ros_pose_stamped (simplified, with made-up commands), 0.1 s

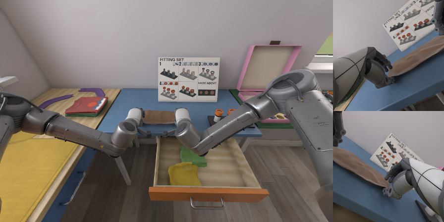R 654 -63 788, 55 0 -84, 84 0 55, 25, tips 15 30 134, 25 71 135, 7 71 135, -10 44 71. L 655 142 788, 54 0 -84, -84 0 -54, 25, tips 15 -30 134, 26 -71 135, 7 -71 135, -11 -44 71. Base. Head 0 38. Camera 142 1 1256, 78 0 -62, 0 -100 0
right_pose: {position: {x: 0.6540, y: -0.0630, z: 0.7883}, orientation: {x: 0.680, y: 0.676, z: 0.200, w: 0.202}}
right_gripper: {position: 0.0250}
right_thumb: {thumb_x: 0.0152, thumb_y: 0.0300, thumb_z: 0.1341}
right_index: {index_x: 0.0254, index_y: 0.0712, index_z: 0.1351}
right_middle: {middle_x: 0.0069, middle_y: 0.0712, middle_z: 0.1353}
right_ring: {ring_x: -0.0105, ring_y: 0.0438, ring_z: 0.0713}
left_pose: {position: {x: 0.6547, y: 0.1416, z: 0.7879}, orientation: {x: -0.677, y: 0.679, z: -0.200, w: 0.201}}
left_gripper: {position: 0.0253}
left_thumb: {thumb_x: 0.0152, thumb_y: -0.0299, thumb_z: 0.1342}
left_index: {index_x: 0.0255, index_y: -0.0715, index_z: 0.1353}
left_middle: {middle_x: 0.0069, middle_y: -0.0713, middle_z: 0.1353}
left_ring: {ring_x: -0.0108, ring_y: -0.0439, ring_z: 0.0712}
base: {forward: 0.0000, left: 0.0000, turn_left: 0.000}
head: {pan: 0.001, tilt: 0.663}

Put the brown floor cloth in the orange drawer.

right_pose: {position: {x: 0.6411, y: -0.0631, z: 0.7888}, orientation: {x: 0.680, y: 0.676, z: 0.200, w: 0.203}}
right_gripper: {position: 0.0256}
right_thumb: {thumb_x: 0.0154, thumb_y: 0.0294, thumb_z: 0.1341}
right_index: {index_x: 0.0254, index_y: 0.0708, index_z: 0.1351}
right_middle: {middle_x: 0.0069, middle_y: 0.0708, middle_z: 0.1353}
right_ring: {ring_x: -0.0106, ring_y: 0.0431, ring_z: 0.0707}
left_pose: {position: {x: 0.6429, y: 0.1411, z: 0.7889}, orientation: {x: -0.677, y: 0.680, z: -0.200, w: 0.201}}
left_gripper: {position: 0.0260}
left_thumb: {thumb_x: 0.0154, thumb_y: -0.0298, thumb_z: 0.1342}
left_index: {index_x: 0.0255, index_y: -0.0711, index_z: 0.1354}
left_middle: {middle_x: 0.0069, middle_y: -0.0718, middle_z: 0.1353}
left_ring: {ring_x: -0.0108, ring_y: -0.0437, ring_z: 0.0710}
base: {forward: -0.0001, left: 0.0000, turn_left: 0.000}
